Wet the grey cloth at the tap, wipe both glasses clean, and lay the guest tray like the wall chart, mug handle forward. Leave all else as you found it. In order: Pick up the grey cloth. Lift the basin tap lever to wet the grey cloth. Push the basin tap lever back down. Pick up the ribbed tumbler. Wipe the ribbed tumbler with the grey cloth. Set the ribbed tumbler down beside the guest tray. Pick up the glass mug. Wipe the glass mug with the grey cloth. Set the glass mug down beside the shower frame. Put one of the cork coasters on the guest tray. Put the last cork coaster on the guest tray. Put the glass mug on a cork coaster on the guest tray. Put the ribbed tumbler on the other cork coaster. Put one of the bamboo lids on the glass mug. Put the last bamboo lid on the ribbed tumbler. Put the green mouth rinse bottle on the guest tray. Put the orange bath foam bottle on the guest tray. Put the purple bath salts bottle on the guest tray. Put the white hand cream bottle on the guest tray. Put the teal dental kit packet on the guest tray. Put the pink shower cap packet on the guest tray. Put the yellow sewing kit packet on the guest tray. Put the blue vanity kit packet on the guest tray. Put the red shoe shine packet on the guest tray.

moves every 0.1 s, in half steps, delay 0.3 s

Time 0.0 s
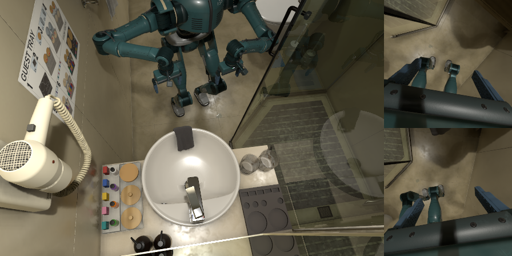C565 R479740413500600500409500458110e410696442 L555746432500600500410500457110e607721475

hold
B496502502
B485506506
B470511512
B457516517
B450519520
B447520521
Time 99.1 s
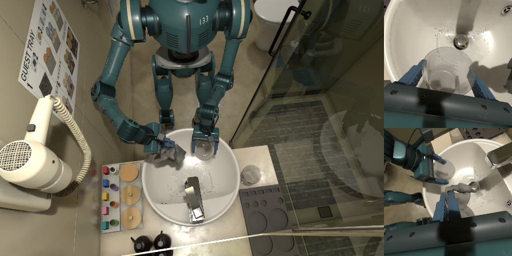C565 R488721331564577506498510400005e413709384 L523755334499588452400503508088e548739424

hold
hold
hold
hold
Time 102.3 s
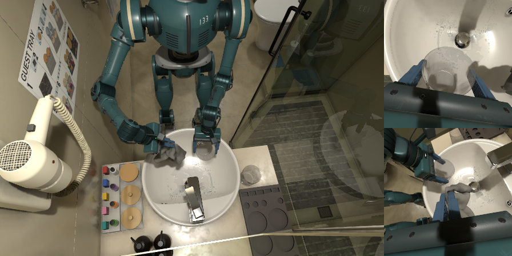C565 R488721331564577506498510400005e413709384 L524756334498589455400500505088e547738423

hold
hold
hold
L503496500498500499500
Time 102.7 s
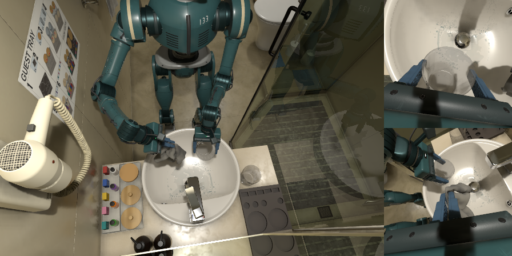C565 R488721331564577506498510400005e413709384 L524756334498589455400500505088e547738423

L518482497489492498500
L535468493481482497500
L546460490476476497500
L549456487471476496500
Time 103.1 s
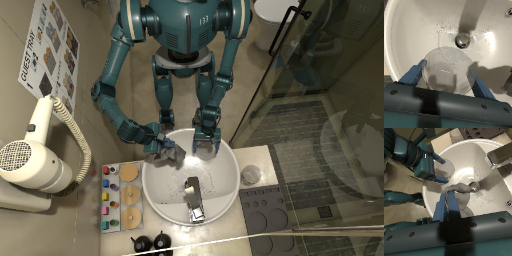C565 R488721331564577506498510400005e413709384 L525755334498588453400500504088e547738423

L555456489473476495500
R500502503499502502500 L560456492474474496500
R509522511496512507500 L572460494474472496500
R518542521495522514500 L583464496477472496500
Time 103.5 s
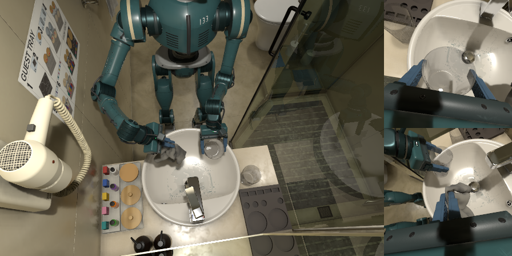C565 R488721331564577506498510400005e413709384 L534746332509578438401502487088e549740427

R525552527494528516500 L598472500481470494500e533504510
R525552527493532515500 L608480504487470494500
R521548524492536509500 L614486506491472495500
R517540520492538503500 L613490508493472496500
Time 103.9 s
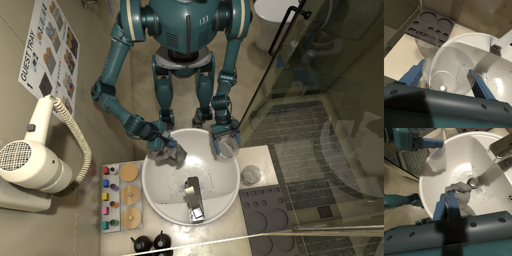C565 R491727334558581497487506401005e412711386 L551738331525565429406500467088e553741430

R515532516493538499500 L613494508493472496500
R515528513492536493500 L610504508493474496500
R512524511492536491500 L597530505494480498500
R511522509492536491500 L579556500497486497500e531504522
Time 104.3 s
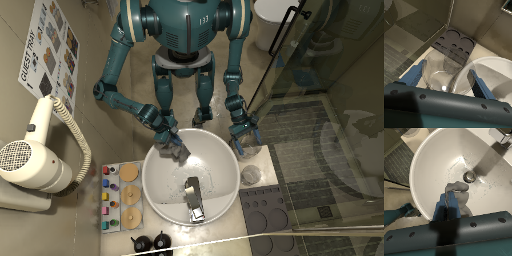C565 R495737338550584478461499408005e411717392 L575736332543559431415501447088e561742432

R511520509491536489500 L552574495498492499500
R511522509492536488500 L529580494
R508520509492536488500 L511576496
R508520509492536491500 L501568498
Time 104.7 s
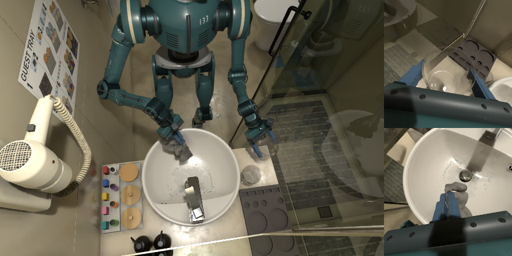C565 R498742341547579460438497422005e412724399 L595744332553556436423500436088e567742435

R509520508492534491500 L497552500
R508518507492530491500 L497536500
R503510505495518493500 L497518500
hold
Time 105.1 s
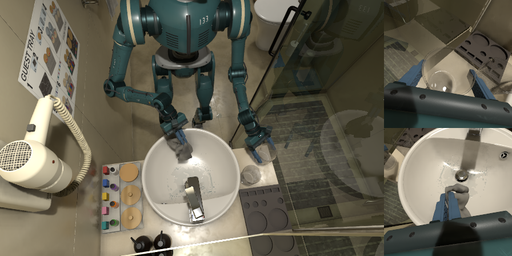C565 R500747343540572444419499441005e416732408 L598760331553556436423500436088e568743439

R498500499500502500500
hold
hold
hold
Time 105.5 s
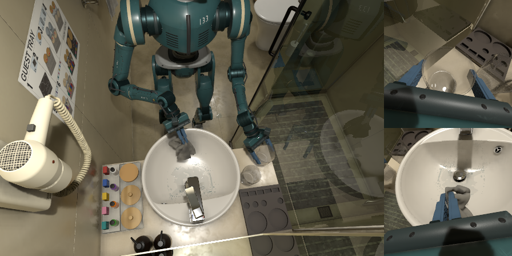C565 R501749344536569438414500450005e419736413 L598762331553555436423500437088e567744440

hold
hold
hold
R495506527503512503500 L499504502502500501514
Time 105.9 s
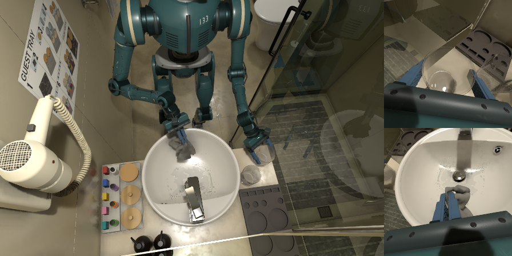C565 R501749343536569438413500450005e419736413 L597762331553555436423500437088e567744440

R488512553506524502500
R486516568506530502500
R485518572510530504500
R484522573516524506500
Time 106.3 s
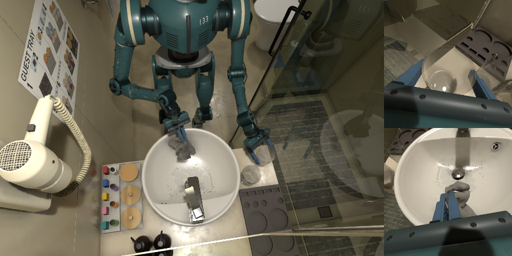C565 R500750347532571437411500455005e420737414 L597763331553556436423500437097e567744440

R485522572523518507500
R487526558522512506500
R490530545519508506500 L500496500
R494536532514508505500 L500472500
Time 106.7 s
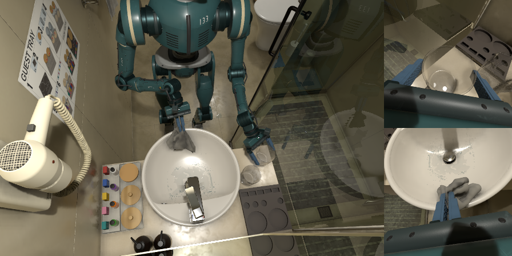C565 R497753363518577439404500472005e424742425 L597763331553556436423500437102e567744440

R496536520509506502530e495500514 L499444502
R498526511 L492430501500506500500
L482430503500514500500e520496496
L468442504500522500500e526498507
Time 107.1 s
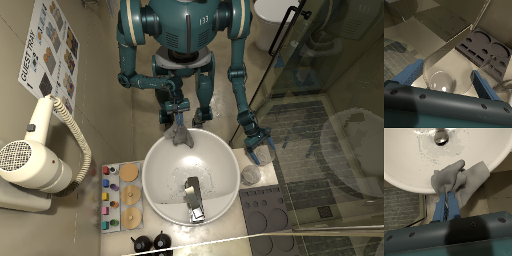C565 R495759371512584447402500479005e427744431 L597759331553556436423500437102e567744440

L458454506500530500500
L452464506500534500500
L449468506500536500500
L447468507500536500500
